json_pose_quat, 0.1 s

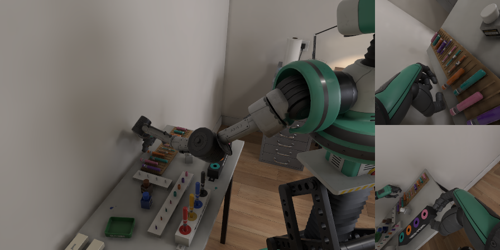R 472 106 104, -42 86 -30, 87 29 -40, 26, tips 15 27 124, 24 67 125, 6 68 125, -10 40 67, -21 39 60. L 499 575 46, 19 24 -95, -78 62 0, 12, tips 17 -28 107, 17 -66 108, 6 -43 74, -10 -40 66, -21 -39 60. Base. Camera -564 687 840, 81 -23 -54, -27 -96 0
{"right": {"position": [0.472, 0.106, 0.104], "rotation": [0.558, -0.563, -0.577, -0.197], "gripper": 0.026, "thumb": [0.015, 0.027, 0.124], "index": [0.024, 0.067, 0.125], "middle": [0.006, 0.068, 0.125], "ring": [-0.010, 0.040, 0.067], "little": [-0.021, 0.039, 0.060]}, "left": {"position": [0.499, 0.575, 0.046], "rotation": [0.139, -0.430, 0.890, 0.068], "gripper": 0.012, "thumb": [0.017, -0.028, 0.107], "index": [0.017, -0.066, 0.108], "middle": [0.006, -0.043, 0.074], "ring": [-0.010, -0.040, 0.066], "little": [-0.021, -0.039, 0.060]}, "base": [0.000, 0.000, 0.000]}

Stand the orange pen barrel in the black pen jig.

{"right": {"index": [0.023, 0.067, 0.125], "little": [-0.021, 0.039, 0.059]}, "left": {"position": [0.503, 0.574, 0.038], "ring": [-0.010, -0.040, 0.065]}}
